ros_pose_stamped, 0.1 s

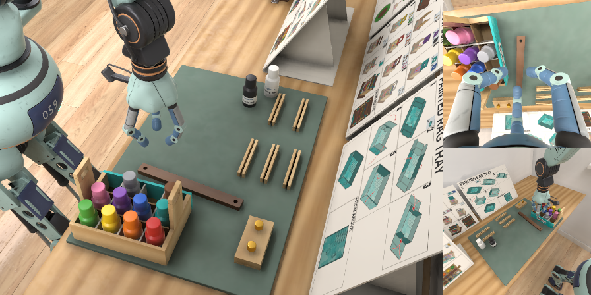R 389 -136 150, 0 -1 -100, 63 78 0, 37, tips 0 -27 147, 23 13 147, -23 13 147. Base. Camera 676 -772 821, -17 68 -72, 97 26 2
pose: {position: {x: 0.3890, y: -0.1362, z: 0.1503}, orientation: {x: 0.334, y: 0.943, z: -0.003, w: 0.004}}
gripper: {position: 0.0372}
thumb: {thumb_x: 0.0000, thumb_y: -0.0269, thumb_z: 0.1469}
index: {index_x: 0.0229, index_y: 0.0131, index_z: 0.1466}
middle: {middle_x: -0.0229, middle_y: 0.0133, middle_z: 0.1468}
base: {forward: 0.0000, left: 0.0000, turn_left: 0.000}

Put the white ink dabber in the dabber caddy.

pose: {position: {x: 0.4122, y: -0.0884, z: 0.1503}, orientation: {x: 0.342, y: 0.940, z: 0.002, w: 0.004}}
gripper: {position: 0.0369}
thumb: {thumb_x: 0.0000, thumb_y: -0.0264, thumb_z: 0.1471}
index: {index_x: 0.0232, index_y: 0.0129, index_z: 0.1467}
middle: {middle_x: -0.0231, middle_y: 0.0133, middle_z: 0.1468}
